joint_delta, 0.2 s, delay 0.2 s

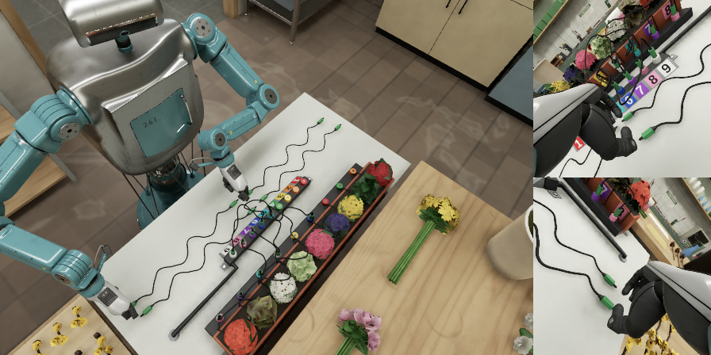R joints -2 72 -8 109 49 -47 26, 439 -441 884, 0 -5 -100, 100 5 0, 11, tips 18 29 106, 17 66 107, 6 44 74. L joints 55 19 -73 117 16 -103 79, 427 28 922, 1 -1 -100, -100 -3 -1, 11, tips 18 -28 106, 17 -66 108, 7 -44 75. Torso joints 337. Base. Camera 808 -325 1945, -30 40 -87, 74 67 5

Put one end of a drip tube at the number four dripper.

R500500500500501501500500t500500500i500500500m500500500 L478482460450459516500501t500501500i500500500m500500500
